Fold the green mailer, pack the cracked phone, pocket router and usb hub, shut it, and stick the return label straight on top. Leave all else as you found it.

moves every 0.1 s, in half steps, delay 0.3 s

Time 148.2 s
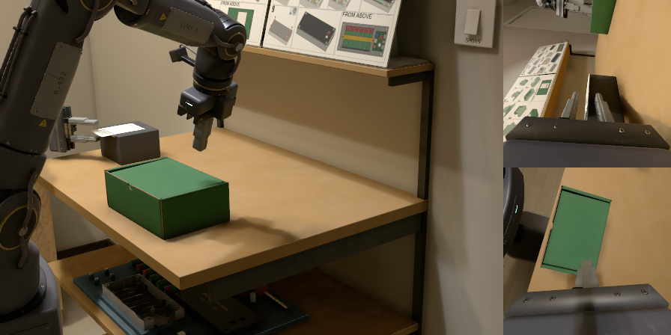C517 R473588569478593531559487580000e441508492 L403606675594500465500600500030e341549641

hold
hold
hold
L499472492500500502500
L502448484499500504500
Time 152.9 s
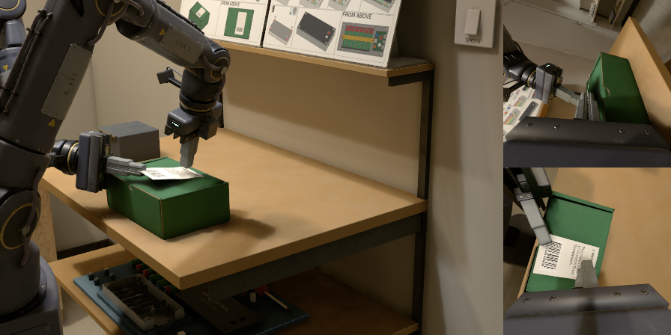C517 R465602580478593531558487581000e443511502 L446600572594510468486598489000e370525622

hold
hold
hold
hold
hold
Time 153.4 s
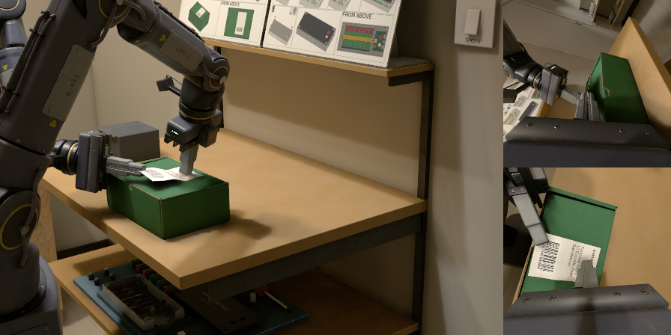C517 R465604580478592531558487580000e444511503 L446600572594510468485598489000e370525622

L496500501500500500497
L481498511
L463494525502500500508
L448482544
R500502498 L445472556500500500530
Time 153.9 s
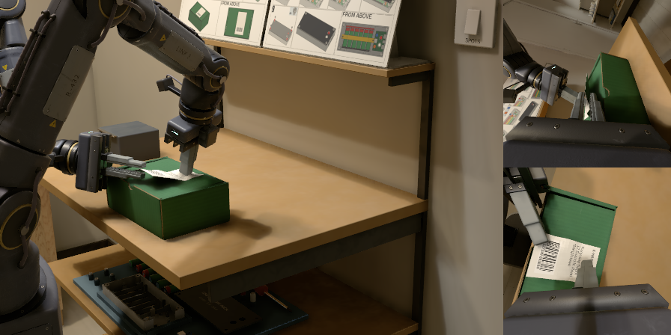C517 R465604580478592531558487580000e444511503 L446600572594510468485598489010e369525622

R500492498 L452460561
R497482496 L461452566500500500532
R486476486 L465448566
R473480478 L465450564500500500512
R464496473 L471458551
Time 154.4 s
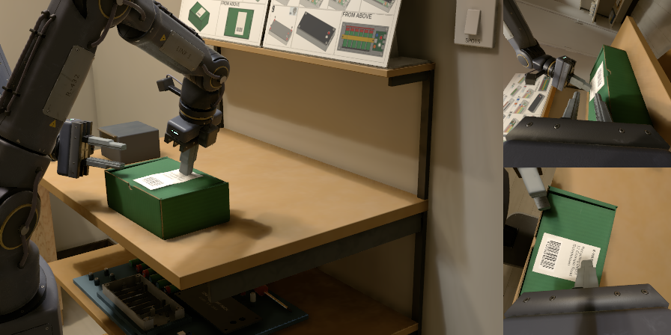C517 R465603580478593531558487581000e443511502 L433593586594511468485598489041e346513612

R464512475 L479470537
R477522483 L491484520
R493522493
R500516498 L500498500
R500502498
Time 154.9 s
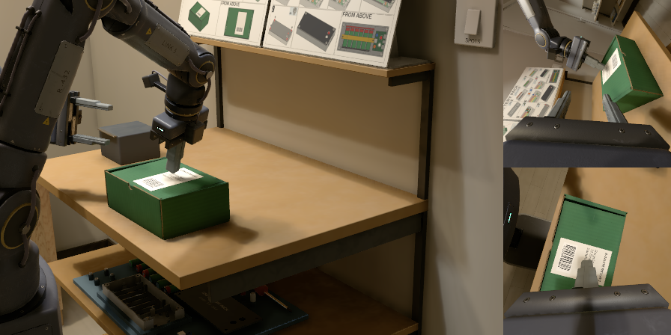C517 R458602575478593531558487580000e440508497 L426583599594511468485598489060e337508601

R498492498
R495482497
R484476488
R473480478
R464496471
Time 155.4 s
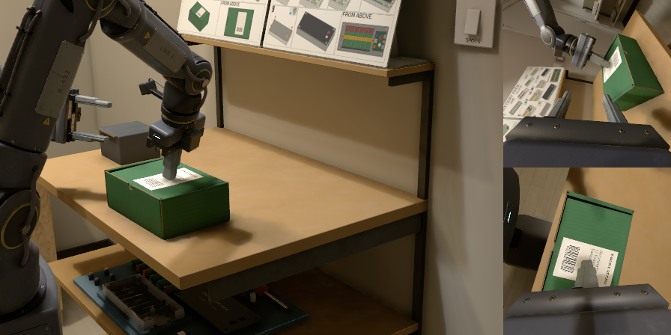C517 R457604575478593531558487580000e440508497 L425582601594511468485598489060e337508600

R464512473
R477522483
R491522493
R500516498
hold
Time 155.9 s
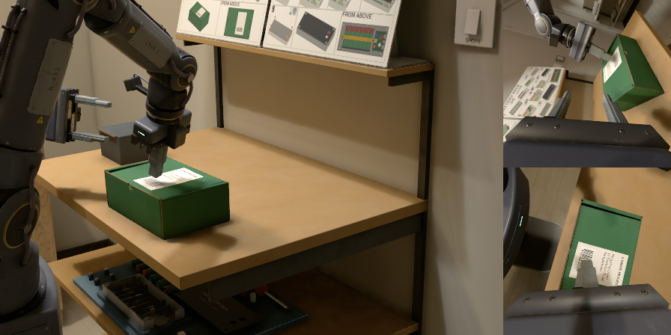C517 R450602570478593531558487580000e436505491 L425582600594511468485598489060e337507600

hold
R500500498
R500496498
R500492498
R500486498
R501468496500498498500
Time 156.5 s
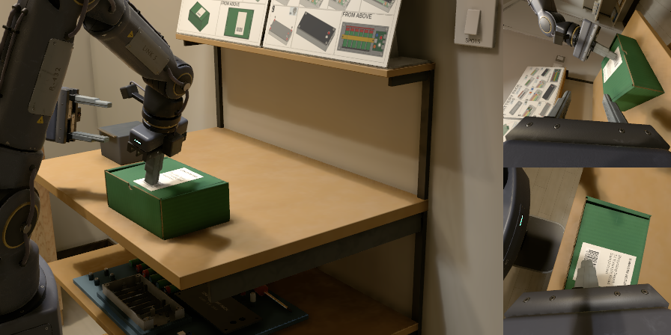C517 R449604569478593531558487580000e436506492 L425583600594511468485598489060e337508600

R507452491502496498516
R520446471504488497500
R535448449507480495535
R545460433509474493500
R548470425509472491540
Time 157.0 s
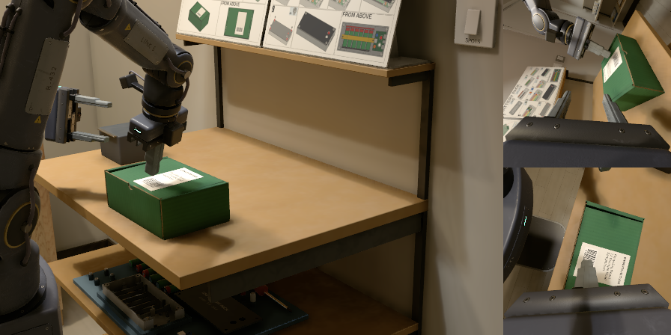C517 R450598568478593531557486581000e434504489 L425582600594511468485598489060e337507600

R550474424509470491540
R552474424509470493540
R550474426509472493532
R550474426509472491526
R538480440507476493500
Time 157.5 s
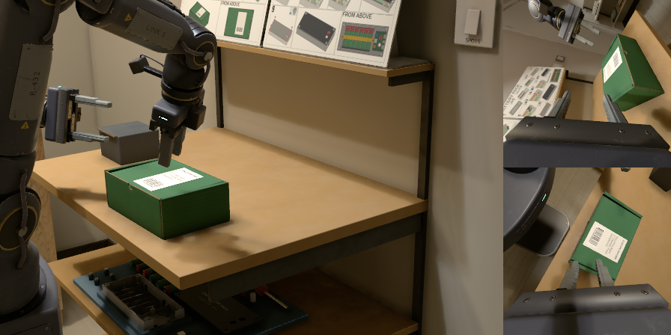C517 R463587549477592533533475591047e432504472 L425582600594511468485598489060e337507600

R526486458505484495500
R515492478502490498500
hold
hold
hold
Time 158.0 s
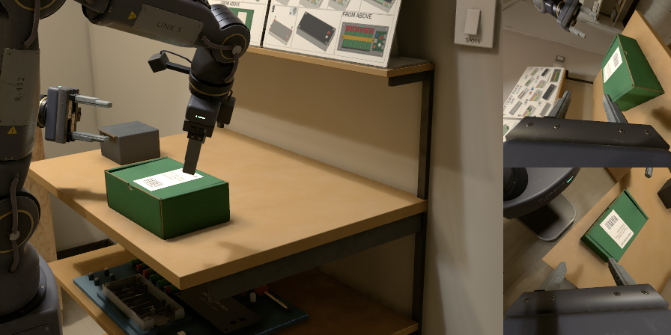C517 R474582535475591535513468594080e431504467 L425582600594511468485598489060e337508600

hold
hold
R498500498
hold
hold
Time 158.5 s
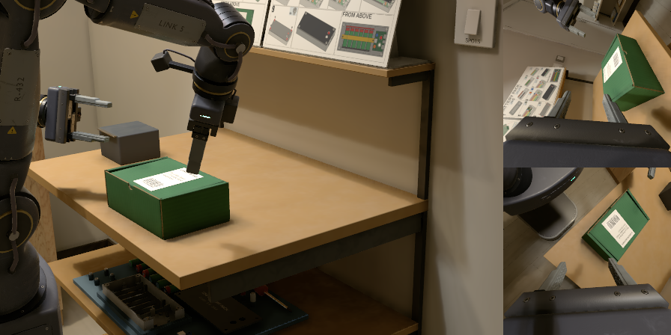C517 R474582534475591534511468594080e431504467 L425582600594511468485598489060e337507600

hold
hold
hold
hold
hold
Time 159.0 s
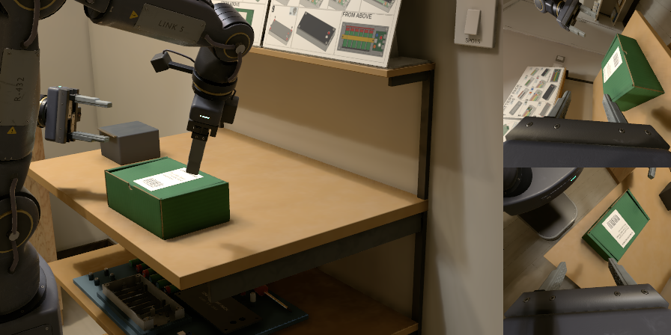C517 R474582534475591534511468594080e431504467 L425582600594511468485598489060e337507600

done
